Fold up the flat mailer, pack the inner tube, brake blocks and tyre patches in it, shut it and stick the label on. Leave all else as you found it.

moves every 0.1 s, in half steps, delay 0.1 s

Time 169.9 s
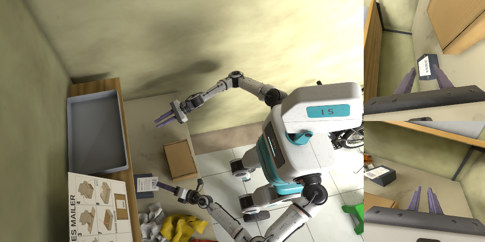C563 R472826412415541467461493592022e590805478 L479842330418542540547588504059e588792255

L464520520
L472512514
L481508509
hold
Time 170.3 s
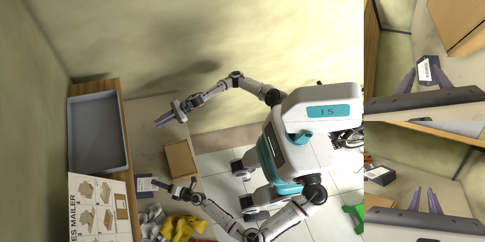C563 R472826412415541467461493592022e590805478 L473845333418542539546589503059e584794261

hold
hold
L497500500500500500460
L497502500500500500460
L499502501500500500460
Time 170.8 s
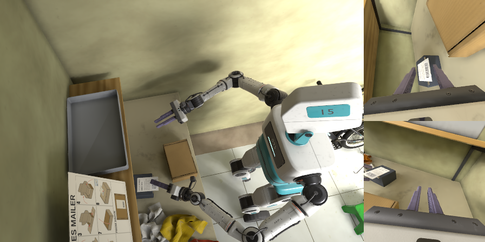C563 R472826412415541467461493592022e590805478 L472845334418542539546589503059e583794262

L499500501500500500460
L499500501501500501465
L500500500
hold
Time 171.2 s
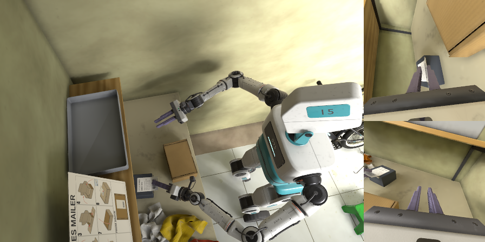C563 R472826412415541467461493592022e590805478 L472845334418541540546589503000e584795262

hold
hold
R503502494500496494478 L499494499
R506504489502492490500 L499486499
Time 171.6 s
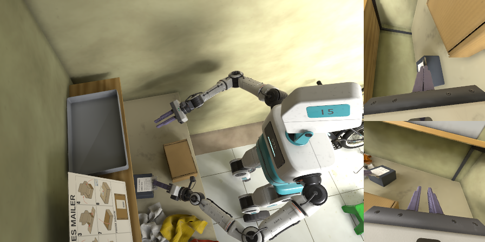C563 R473826412416542467460493592022e590804478 L472845334418541540546589504000e583794262

R511504482503488486500 L496474498
R517508477504482480500 L496466498
R520510474504480478500 L501450499
R520510474504480478500 L513442502
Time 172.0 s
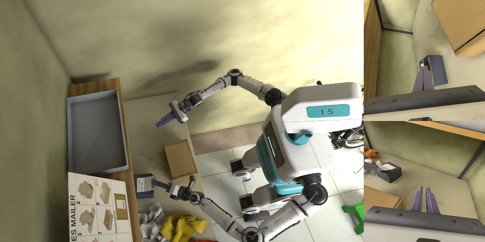C563 R475827408425552459450497587000e586799479 L472839333418541540546589504000e582788260

R520510474504478478500 L539446508
R520508474504478478500 L564458517499496499500e519480467
R520508474502480479500 L569470543499490499500e506500492
R518508475502480479500 L560480569500484500500e489522524
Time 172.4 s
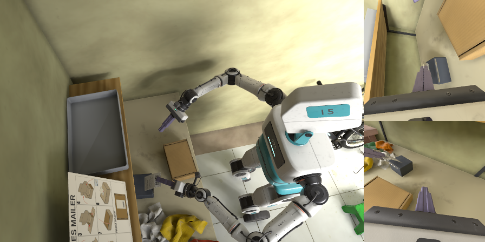C563 R479829402442565450437503578000e580796476 L481828336417542537546589504000e585784255

R520512477505480479500 L557492583501482501500e476532548
R520510477505480479500 L557498586501486501500e472532561
R519510480504480478500 L557502586500488500500
R518510481504480478500 L557504586500490500500
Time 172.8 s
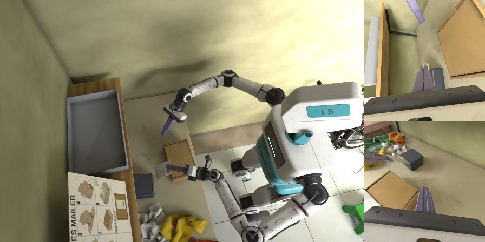C563 R484832397461574445427512568000e573795469 L494827354413541528545589510000e579791268

R518510481504480478500 L555502588500492500500
R521508481505480479500 L553502582500494500500
R516506485504484483500 L541502563500496500500
R510504491502490490500 L528502542500496500500
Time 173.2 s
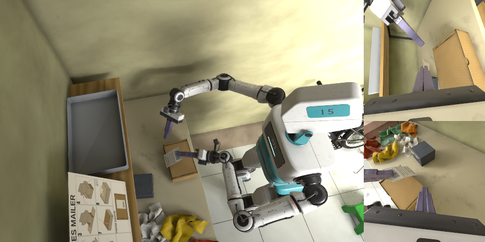C563 R488833393482580443421523556000e566793462 L506827372412541523545589512000e575796283

R504502496502496496500 L513502520
hold
L500500500
hold
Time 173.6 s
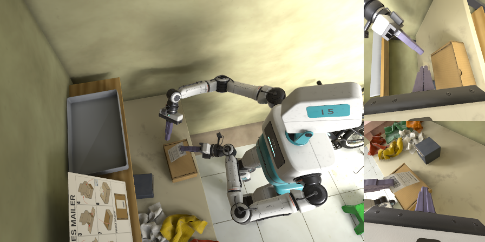C563 R489834392487581443420525554000e565793460 L508827376411541522544589513000e575797287

L500502500e497492500
R500500500 L500510500501502499500
L500524500
L506540500501502501500
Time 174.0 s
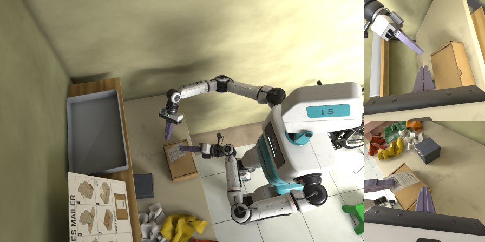C563 R489834392486581443420525554000e565793460 L508829376412541523545588513000e575797286

R500500497 L510550502501504501500
R506504483 L511548503
R513512464 L514542503
R521520440e496512487 L517534506
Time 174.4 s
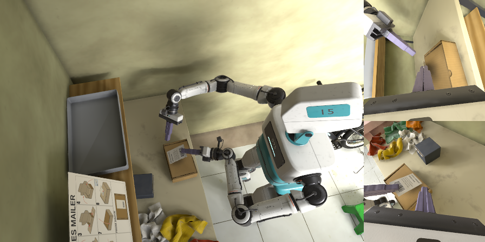C563 R490834390486581443420524555000e565794460 L510839376412541524545589513000e578803286

R526526422e494512481 L513528505
R528534423500498500500 L508520503
R523540436 L506512500
R513540464 L503506500
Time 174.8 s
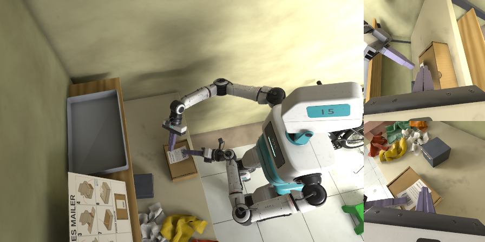C563 R495841374487582444419524554000e564798455 L513844377412541524545589513000e579806287

R505532487
R500522500
R500514500
hold
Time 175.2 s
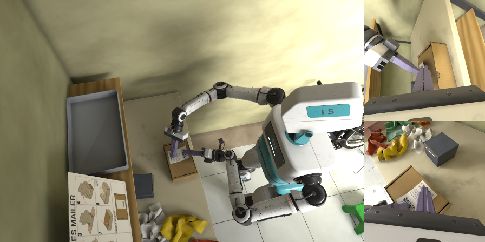C563 R496847371487581443419525554000e565800454 L513845377412541524545589513000e579806287

R500506500
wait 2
L500500500500500500510
L500500500500500500508
hold
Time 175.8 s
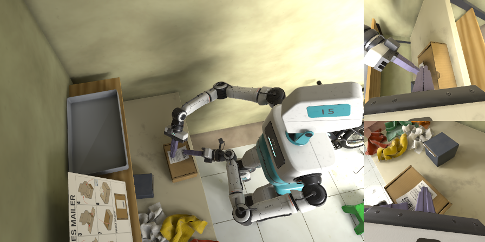C563 R496847371487581443419525554000e565800454 L513845377412541524545589512002e579806287

hold
hold
hold
L503500500
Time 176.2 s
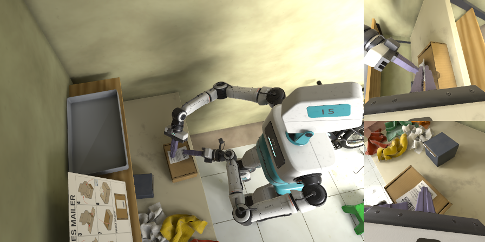C563 R496847371487581443419525554000e565800454 L513845377412541524545589513006e579806287

L509498498
L517492495
L524488491
R504498502 L536480489e499496487
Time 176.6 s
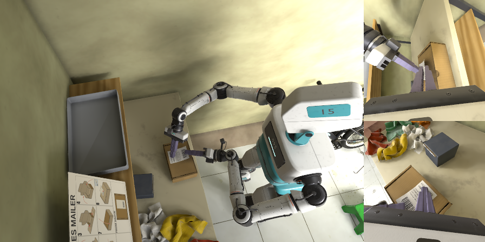C563 R496847371487581443419525554000e565800454 L517843376412541524545589512006e579806285

R513486505 L547470487e499492484
R529482508 L556456484e499492484
R545492513 L563444483e499490487
R543510512 L557448483e498492491
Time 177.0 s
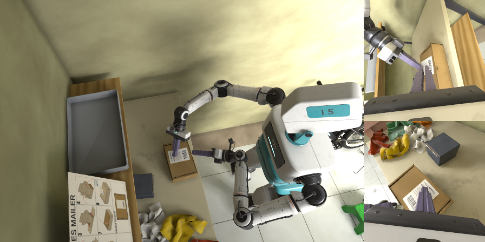C563 R502845373487581443419524554000e568800459 L529834373412541525545589513006e579804282

R524520508 L542460486e497494497
R507520502 L524478491e499496501
L509490498e499498501
R504500502 Le500500503
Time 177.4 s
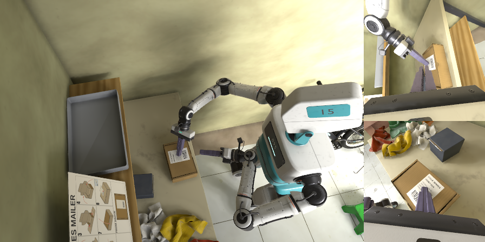C563 R505847374487581443419524554000e570801462 L535828371412541524545589512006e579803281

R513484505
R529482508
R546492512
R543512512
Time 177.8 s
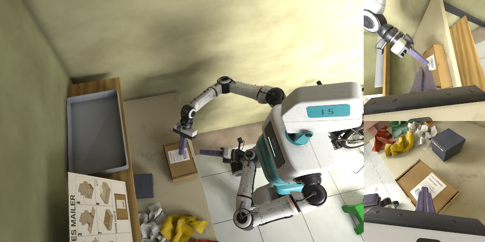C563 R511845375487581443419524554000e573800466 L535828371412541524545589513006e579803281

R524522508
R508520503
R503510500
hold
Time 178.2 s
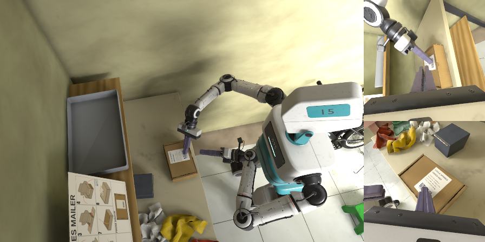C563 R514848377486581443419524554000e576801468 L535828371412541524545589513006e579803281

hold
R501494499500500497540 L501492499500500500540
R501476501500500497540 L506478497500500500540
R501444510500500500540 L509462498500500500540
R503418521500500500540 L514452498500500500535
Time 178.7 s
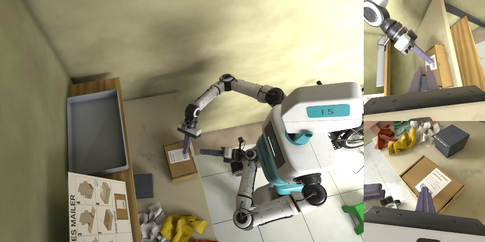C563 R515842377487581443420525554006e575799469 L536824371412541524545589513037e578802282

R508406533500500500540e500456524 L516446497
R509408540500500500522e504452529 L513448496
R508428536e506466522 L510458496
R506452524 L506472497
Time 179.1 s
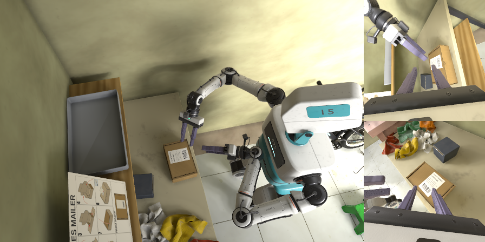C563 R516823385487581443420525554050e576790475 L539813370412541525545589513050e576798283

R504476510 L501486499
hold
hold
hold
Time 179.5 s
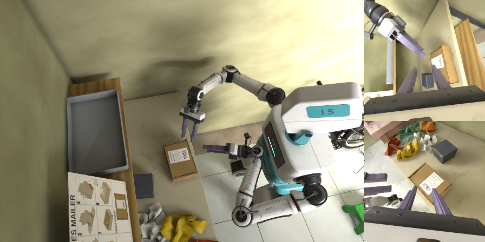C563 R517820386487581443420525554050e576789475 L540811370412541524545589513050e576798284

hold
hold
hold
hold
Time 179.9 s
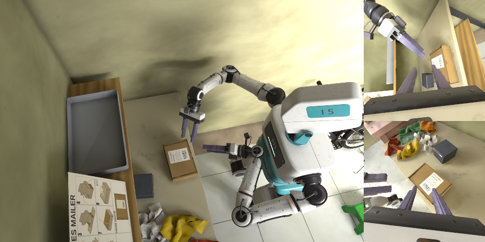C563 R517820386487581443420525554050e576789475 L539811370412541524545589513050e576798284

hold
hold
hold
hold
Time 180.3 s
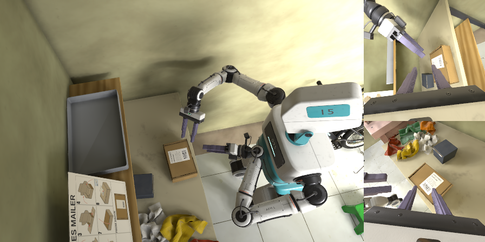C563 R517820386487581443420525554050e576789475 L539811370412541524545589513050e576798284

done
